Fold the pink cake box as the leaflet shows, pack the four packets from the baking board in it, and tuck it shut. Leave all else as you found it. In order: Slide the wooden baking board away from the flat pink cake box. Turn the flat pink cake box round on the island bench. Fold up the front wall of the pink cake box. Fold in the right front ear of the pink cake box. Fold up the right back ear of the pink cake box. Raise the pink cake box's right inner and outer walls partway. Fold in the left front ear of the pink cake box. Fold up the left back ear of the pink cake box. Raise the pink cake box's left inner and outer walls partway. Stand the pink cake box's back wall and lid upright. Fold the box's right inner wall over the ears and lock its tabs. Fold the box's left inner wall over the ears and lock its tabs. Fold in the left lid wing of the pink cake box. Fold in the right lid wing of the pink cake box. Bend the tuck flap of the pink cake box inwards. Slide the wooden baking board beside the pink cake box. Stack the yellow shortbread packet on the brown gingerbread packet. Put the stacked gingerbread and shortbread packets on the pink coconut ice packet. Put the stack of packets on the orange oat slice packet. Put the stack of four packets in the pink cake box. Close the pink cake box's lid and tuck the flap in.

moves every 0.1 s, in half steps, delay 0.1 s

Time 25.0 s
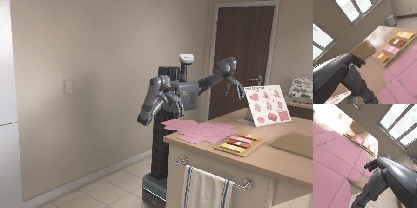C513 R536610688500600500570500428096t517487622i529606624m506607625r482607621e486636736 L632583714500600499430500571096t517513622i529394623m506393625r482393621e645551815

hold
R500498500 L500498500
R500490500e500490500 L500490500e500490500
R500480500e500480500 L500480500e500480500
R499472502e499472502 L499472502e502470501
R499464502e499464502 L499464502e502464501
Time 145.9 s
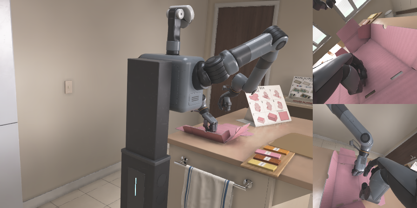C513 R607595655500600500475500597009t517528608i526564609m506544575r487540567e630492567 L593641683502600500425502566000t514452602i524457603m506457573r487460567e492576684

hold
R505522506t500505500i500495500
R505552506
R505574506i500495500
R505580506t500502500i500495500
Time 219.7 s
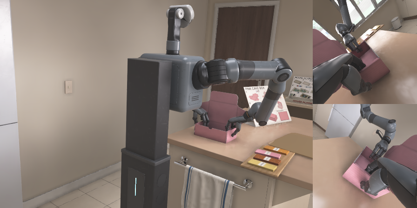C513 R620629648489599513423483562006t518538621i525561624m506561623r486543556e641526567 L579628685515599492423517561033t516478623i526428625m506428625r487460566e472581678

Lr500499504
L504512502
L503520500498500504500
L503518500
L501508502t500501500i500499500m500499500
L501476504498498507500t500503500i500497500m500497500r500500503
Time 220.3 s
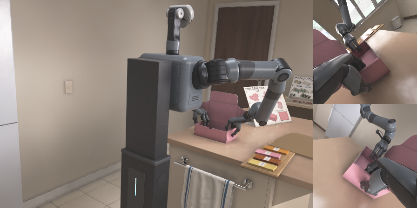C513 R620629648489599513423483562006t518538621i525560624m506561623r486543556e641526567 L579628685515599492422516561034t516478623i526428625m506428625r487459566e472581678

L501432507498496510500t500501500i500499500m500499500
L498400510499490511500t500505500i500495500m500495500r500500499
L491396511495484512500r500500498
L483400514492478512500
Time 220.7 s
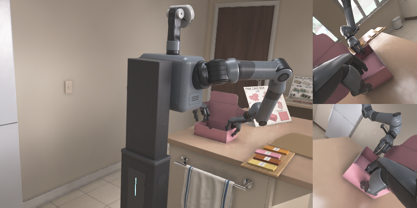C513 R620629648489599513423483562006t518538621i525561624m506561623r486543556e641526567 L577612685508599492418511556041t516482623i526424625m506425625r487459568e470575683

L479404518489472512500
L483412526488470513500
L490422535485470513500
L504436547483470514500
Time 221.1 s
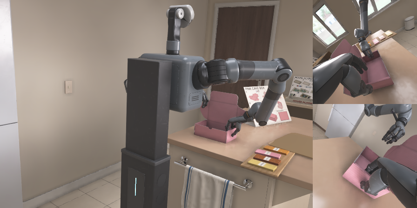C513 R620629648489599513423483562006t518538621i525561624m506561623r486543556e641526567 L572593688503599487409508540045t516484623i526422625m506422625r487459567e467569686

L517452559482470516500
L532468570479470513500
L544484578479472510500
L558506579480474507500
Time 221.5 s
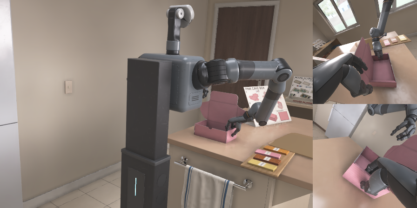C513 R620629648489599513423483562006t518538621i525561624m506561623r486543556e641526567 L574581699498596473402503517045t516484623i526422625m506422625r487459567e472563690

L567526577480474504500
L567550559481478503500
L559570534486482502500
L546584513490486501500
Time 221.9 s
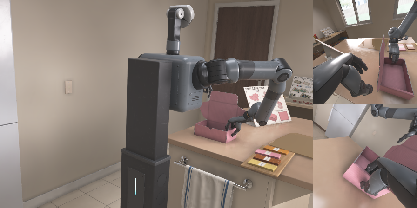C513 R620629648489599513423483562006t518538621i525561624m506561623r486543556e641526567 L588587714501590456400500497045t516484623i526422625m506422625r487459567e490563691

L536586498493490498500
L528582489495492497500
L522574486496494498500
L515552490497496500500
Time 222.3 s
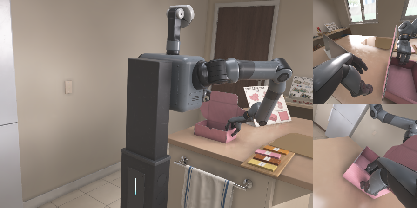C513 R620629648489599513423483562006t518538621i525561624m506561623r486543556e641526567 L595603712505587451401500490045t516484623i526422625m506422625r487459567e494569688

L509524498
hold
hold
L489506499494488500500
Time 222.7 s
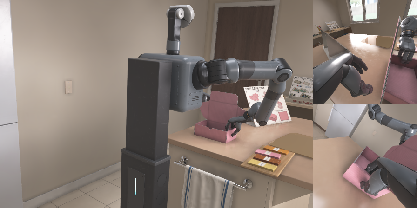C513 R620629648489599513423483562006t518538621i525561624m506561623r486543556e641526567 L596608711506586450401500489045t516484623i526422625m506422625r487459567e494571687

L475506493489478499500e439516494
L472504490487474498500
L478504490486472496500
L484506490486472496500
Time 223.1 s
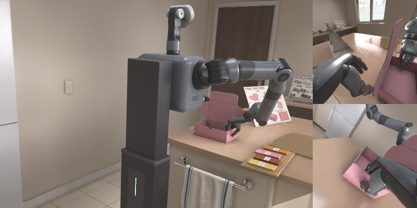C513 R620629648489599513423483562006t518538621i525561624m506561623r486543556e641526567 L591608709514583446403500475045t516484623i526422625m506422625r487459567e484573686

L485506489486472496500t501501500
L488506486485472495500
L491508487486470493500
L493508485488470495500
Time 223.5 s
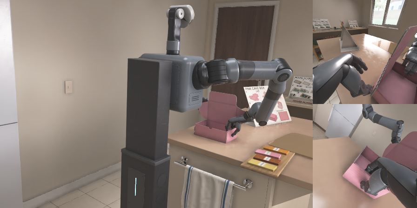C513 R620629648489599513423483562006t518538621i525561624m506561623r486543556e641526567 L587608706529577443411500455044t516483623i526422625m506422625r487459567e473578681

L496506480489470494500t502502501
L500506479489470494500
L503506476489470494500t502503501
L509506474489470491500t503503500
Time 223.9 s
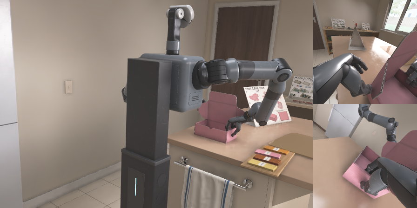C513 R620629648489599513423483562006t518538621i525561624m506561623r486543555e641526567 L585608702547570446425500434045t516484624i526422625m506422625r487459567e462584672

L513506473492472491500t502500500m500501500
L520504474495482494500t501495499i500502499m500503499r500500499
L528504478t501489499i500505500m500505499r500500497
L528504486t502478495i499511498m500510497
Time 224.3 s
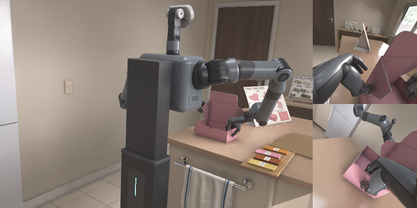C513 R620629648489599513424483562006t518538621i525561624m506561623r486543555e641526567 L588608696559564452437500423041t516481623i526423624m506424624r487459567e462591664

L523504493t504468490i499517497m500516495r500500497
L521506497t503474492i499514497r500500497
Rt500507498i500497499m500497499 L520506499t500512504i500496502m500495503r500500503
L519506497t500507503i500499501m500499502r500500502
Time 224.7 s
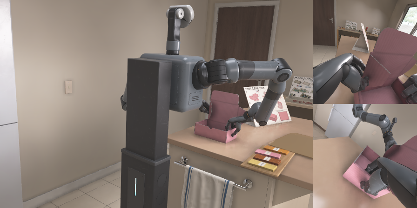C513 R620629648489599513424483562006t518538621i525561624m506561623r486543555e641526567 L591608694560564452437500423005t517458618i525436622m506436621r487459563e465592664

L520506496t501495499i500505499m500504500r500500499
L518504500t500507502i500500501m500501501r500500501
L517504501t500508503i500496501m500497502
L515506503t501494499i500502500m500502500r500500501
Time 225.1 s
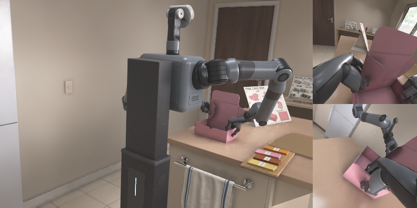C513 R620629648489599513424483562005t518539622i525561624m506561623r486543555e641526567 L594608693560564451437500423016t516468622i525435624m506435623r487460565e467592664

L514506504t502487496i500505498r500500498
L511504504t502491498i500504499m500503499r500500497
L511502504m500501500
Lt500497500i500502500m500501500
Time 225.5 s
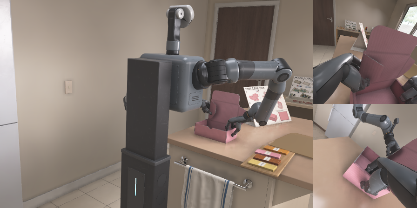C513 R620629648489599513424483562005t518539622i525561624m506561623r486543555e641526567 L595608693559564451437500423011t517465622i525436623m506437623r487460564e469593664

L508504503t500496499
L508504503t501494499i500503500m500502500
Lt501493498i500503499m500503499
Lt501492498i500504499m500503499r500499499
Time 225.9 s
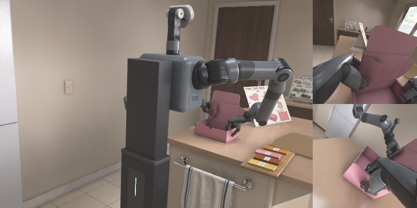C513 R620629648489599513424483562005t518539622i525561624m506561623r486543555e641526567 L596608693559564451437500423009t516463622i525438624m506438623r487460563e469593664

Lt501492498i500505499m500504499
Lt501492497r500499498
Lt501491497i500505499m500504499
Lt501490497i500505499m500504499r500500498
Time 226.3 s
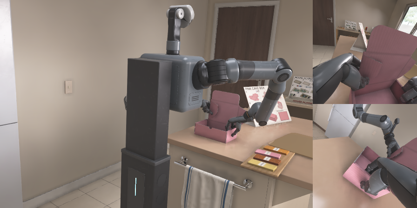C513 R620629648489599513424483562005t518539622i525561624m506561623r486543555e641526567 L596608693559564451437500423003t516460621i525441623m506441623r487458561e469593664

Lt501489496m500505498
Lt502488496i500506498m500505498
Lt502486495i499507498m500506498r500500499
L504504502i499508498m500507498
Lt502485494i499508497m500507497r500499499
Lt502483493i499509497m500508496r500499499
Lt503482492i499510496m500509496
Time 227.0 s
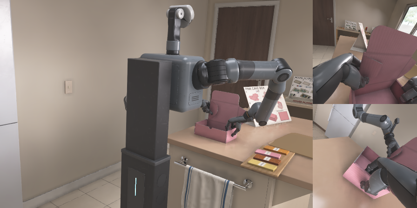C513 R620629648489599513424483562005t518539622i525561624m506561623r486543555e641526567 L596608693560564452437500423001t516460622i525441624m506442623r487458559e469593664

Lt503481492r500500499
R505504503500500500500 Lt503480492m500510496r500500499
Lt503479491i499511496
hold
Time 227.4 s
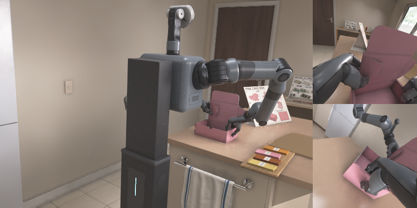C513 R621629648489598514423483562006t517539622i525561624m506561623r486543556e641526566 L596608693559564451437500423001t516459622i525442623m506442623r487458558e469593664

L502500499t504478490m500511495r500500499
R497504500
R500500500500500500500
hold
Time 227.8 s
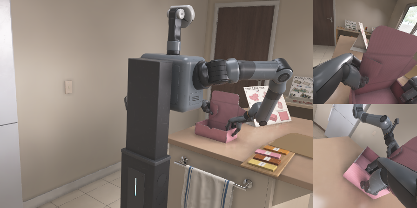C513 R621629649489598513424483562005t517539622i525561624m506561623r486543556e641526567 L597608693559564451437500423001t516459622i525442624m506442623r486458557e469593664

Rt501507498
hold
Rt501506498m500497499 Lt503482493i499509497m500509496
Rt500502500i500499500m500499500 L497500500t501493498i500503499m500504499
Rt500499500i500501500m500501500 L494502500t500501500i500499500m500499500
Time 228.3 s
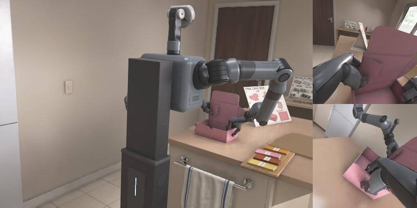C513 R621629649489598513424483562006t518539622i525561624m506561623r486543556e641526567 L597608693559564451437500423001t516459622i525442624m506442623r486458557e469593664

Rt500499500i500501500m500501500 L494502500t500501500i500499500m500499500
Rt500498500i500502500m500502500 L493500501t500499500i500501500m500501500
Rt500498500i500503500m500502500 L491500502t500499500i500501500m500501500
Rt500493500i500505500m500505500r500499501 L490500501t500501499i500498499m500498499
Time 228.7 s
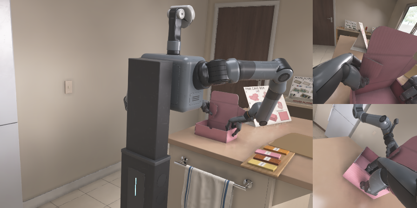C513 R621629649489598513423483562010t518537622i525563624m506563624r486543556e641526567 L595608693559564451437500423006t515463623i525440624m506440624r486458557e468593664

Rt499488501i501508500m500508500r500498505 L489500502t501511499i501490499m500490499r500501503
Rt499488502m500507501 L487502503t501506500i500495500m500496500r500501505
Ri500504501r500498509 L484500506t502510500i501492501m500493500r500501505
Rt500495501r500500507 L478500508t502510500i500495501r500501505
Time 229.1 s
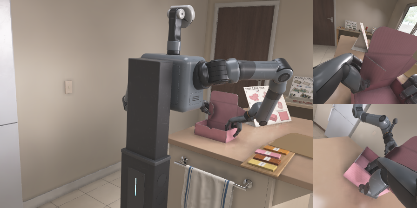C513 R621629649489598513424483562029t517525623i526571624m506571624r487541561e641526567 L593609694559564451437500423021t516470623i525433624m506433624r487459560e465592664

Rm500501500r500501507 L473500515t502516500i501490501m500489500r500501504
Rr500500506 L474502522t500513500i501491500m500490500r500501504
R496510498497500500500 L478502530505508506500t499506501i501494500m500493501
R495518497494500502500 L478500535510514512500t499495501i500504500m500502501
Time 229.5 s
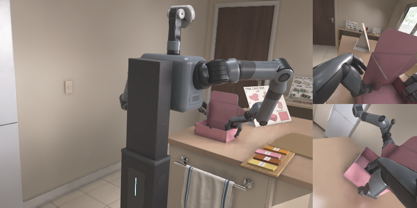C513 R621629648489598514424483562033t517522624i526572625m506572624r487540568e641526566 L587609697559565451436500423047t517486623i526422625m506422624r487460566e461589666

R495514497 L462496517513520515500t500487500i499511500m500510500
R497504497497500500500t500499500i500501500m500501500 L441494490516524515500t500486500i499512500m500512500
R499468498494502500500t500497500i500503500m500503500r500501502 L437494470519524515500t500495499i500502499m500502499
R500426497489504499500t500499500i500501500m500501500e497450484 L443492459519524515500t501486497i500505499m500506498r500499498
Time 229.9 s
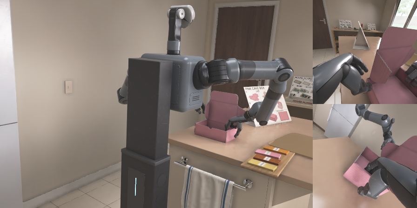C513 R621629648489599513424483563034t517522624i526572625m506572624r487540569e641525566 L579608700546574451427500432028t517476624i525431625m506430625r487460566e456582671

R506400495486508499500t500494500i501505500m500505500r500500498e497444466 L451492453519524513500t500499500i500504500m500504500r500499500
R511398488484514500500r500500497e496452453 L458494449519524513500t500498501i499506501m500508501r500500501
R516400481485522505500e494458444 L468496445520522514500m500503501
R520406477487526506500e492464438 L481496445522522513500t500498501i500504500m500504500
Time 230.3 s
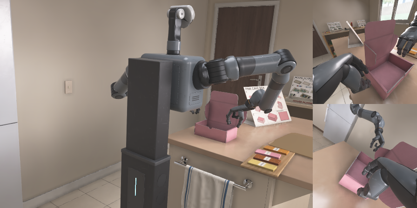C513 R622607647490599504430490571044t517516624i526577625m506577624r487540568e640512556 L566607689527587458415501448017t517470623i525437625m506437625r487460566e445574671

R524412482487528509500e490470448 L496496450522524510500t500499499m500502499
R529420491485530510500e490476464 L510498454521526509500t501487496i499508497m500508497r500500498
R538434507484530512500e494482487 L523500459521526509500t500498500i500501500m500501500r500499500
R547448520483528514500e496484511 L532502464522524507500t500496500i500502500m500501500r500500499
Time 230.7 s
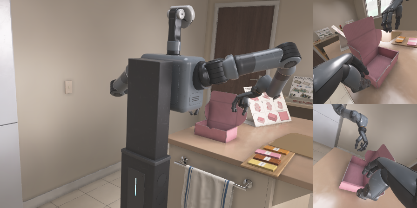C513 R628589643483599498448493585046t517515624i526578625m506578624r487540567e638507547 L566607678514594470407502464004t517464622i524443623m506442623r487460566e448573675

R554466535485526516500 L542502466521524506500t501491498i500504499m500503499r500500498
R560482551486526517500 L546502468521526506500t500502501i500498500m500499501r500500501
R562498562487526519500 L550502470521526506500
R562510571490526519500 L554502471522526504500
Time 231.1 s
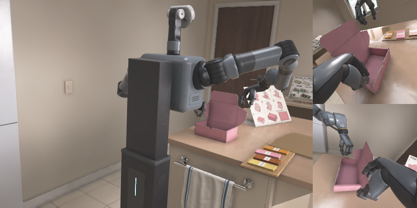C513 R639582651469595492467498594046t517515624i526578625m506578624r487540567e638508559 L575607671504599484401501483002t518461622i524443624m506442624r487460566e462575680

R558518576492524518500 L560502474521526503500
R554522572493522517500 L558502476518524503500m500499500
R534516548498514510500 L538502483513516502500
R510508518500506503500 L513500494
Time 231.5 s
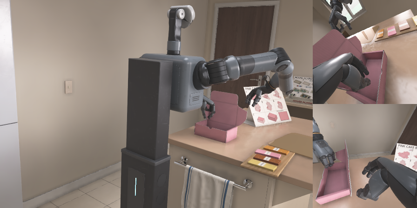C513 R651585667455589492484501599046t517515624i526578625m506578624r487540567e638518575 L587608666499600499400499501009t517466624i525440624m506440625r487459567e476576683

R500500500
hold
hold
hold
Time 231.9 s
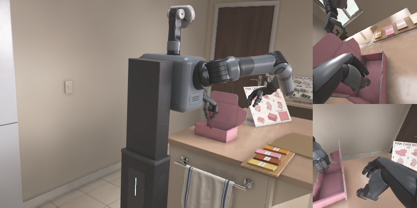C513 R651585667455589493485501599046t517515624i526578625m506578624r487540567e638518575 L587608666500600500400500502009t517466624i525440624m506440625r487459567e477576683

hold
L500500500
R502500499 L496498498
hold
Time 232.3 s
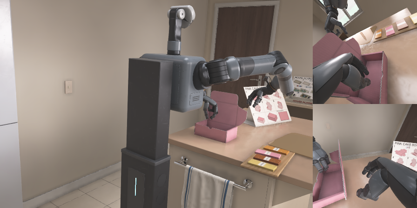C513 R652586668455589493485501599046t517515624i526578625m506578624r487540567e638518575 L588608666499600500400499502009t517466624i525440624m506440625r487459567e476576683

R500500500
hold
hold
R491522505501502502500 L508532509
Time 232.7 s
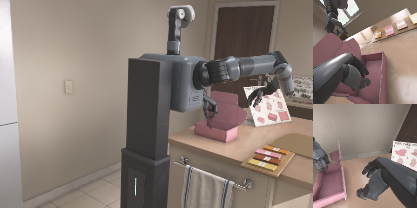C513 R652586668455589493485501599046t517515624i526578625m506578624r487540567e638518575 L587608666500600500400500502009t517466624i525440624m506440625r487459567e476576683

R482544507500502503500 L516562518
R479554510500502503500 L517574520
R484554512500504503500 L516574518
R481554511501504504500 L510572515
